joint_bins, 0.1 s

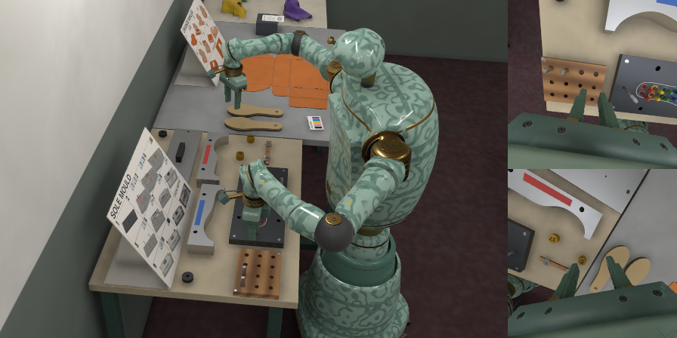R joints 77 77 -62 109 128 -120 43, 432 -418 169, 0 0 -100, 48 -88 0, 50. L joints 94 53 -90 117 118 -106 80, 439 226 120, 0 0 -100, -30 -95 0, 22. Torso joints 286. Base. Camera 632 1392 1262, -13 -78 -61, -99 13 4

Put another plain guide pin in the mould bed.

128 128 128 128 128 128 128 116 123 133 130 119 123 132 116 52 128 128 128 128
